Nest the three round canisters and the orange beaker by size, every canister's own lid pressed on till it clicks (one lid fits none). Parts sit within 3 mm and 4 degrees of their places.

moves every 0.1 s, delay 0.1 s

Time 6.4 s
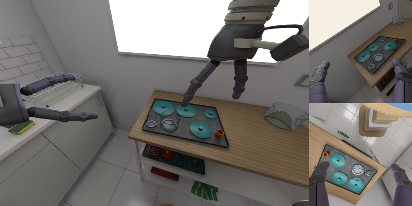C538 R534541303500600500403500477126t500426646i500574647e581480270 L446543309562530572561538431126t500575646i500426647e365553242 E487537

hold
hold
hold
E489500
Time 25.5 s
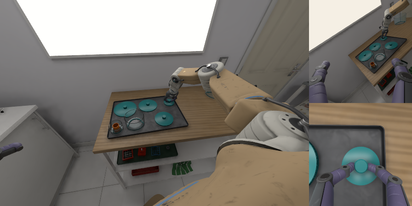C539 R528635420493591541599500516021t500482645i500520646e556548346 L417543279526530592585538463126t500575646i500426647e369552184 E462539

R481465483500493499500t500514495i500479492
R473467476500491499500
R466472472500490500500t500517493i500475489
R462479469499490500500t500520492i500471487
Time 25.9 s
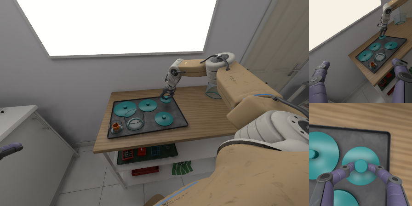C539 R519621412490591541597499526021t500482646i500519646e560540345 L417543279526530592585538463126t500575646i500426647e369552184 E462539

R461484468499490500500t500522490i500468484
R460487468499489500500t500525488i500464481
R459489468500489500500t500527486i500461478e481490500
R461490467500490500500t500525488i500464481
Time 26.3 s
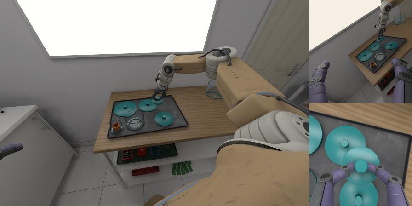C539 R504616401484591538592500539020t500482646i500519646e557535345 L417543279526530592585538463126t500575646i500426647e369552184 E462539

R460489466499490500500t500522490i500468484
R461490468499490500500t500516494i500476490
R459490468500489500500t500512496i500481493
R460490468500489500500
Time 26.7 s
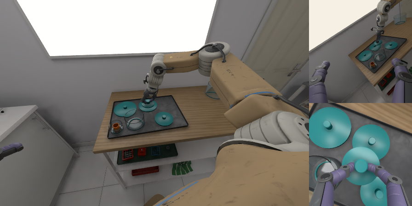C539 R486612388479591536585499552020t500482646i500519646e549531344 L417543279526530592585538463126t500575646i500426647e369552184 E462539

R461490468499489500500
R460490467499489501500
R461490468500490501500
R461492468500490500500
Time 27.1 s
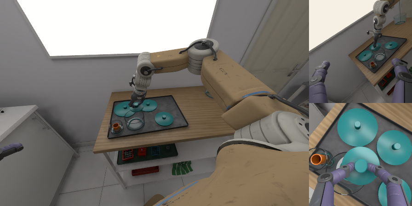C539 R467608373473591531575500566021t500481646i500519646e539529343 L417543279526530592585538464126t500575646i500426647e369552184 E462539

R460493468500490500500
R462497469499490500500
R463503470499490501500
R470510475500491501500
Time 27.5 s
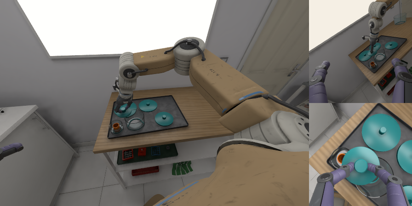C539 R450607359469592526564500576021t500481646i500519646e525528338 L417543279526530592585538464126t500575646i500426647e370552184 E462539

R482515484500493501500
R492514492500495501500
R499507498
hold
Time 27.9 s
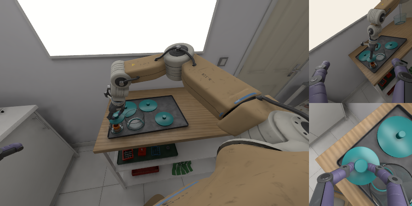C539 R442613354466591523557500582021t500481646i500519646e518531336 L417543279526530592585538464126t500575646i500426647e370552184 E462539

hold
hold
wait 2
R503499501
hold
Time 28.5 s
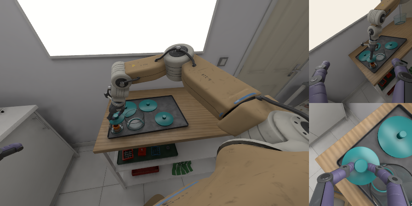C539 R442613354466591523557500582021t500481646i500519646e518532336 L417543279526530592585538464126t500575646i500426647e370552184 E462539

R503499500
hold
hold
R495502496
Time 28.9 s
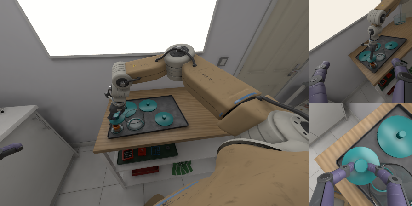C539 R443613354466591523557500582021t500481646i500519646e519532336 L417543279526530592585538463126t500575646i500426647e370552184 E462539

R489508493
R490515493
R495520496499500500500
R499518498
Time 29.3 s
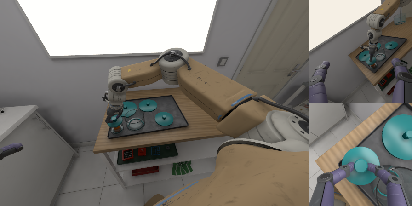C539 R439618352466591523557500582021t500481646i500519646e515535335 L417543279526530592585538464126t500575646i500426647e370552184 E462539

R502513500
R502507500
R502505499
R502503499
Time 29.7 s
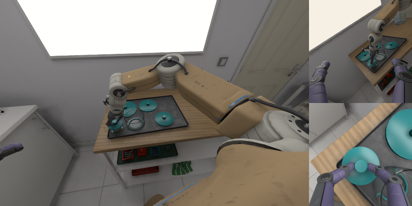C539 R439624352466592522557501582021t500481646i500519646e513539334 L417543279526530592585538464126t500575646i500426647e370552184 E462539

R502502500
R502502500
R502503500
R501503499
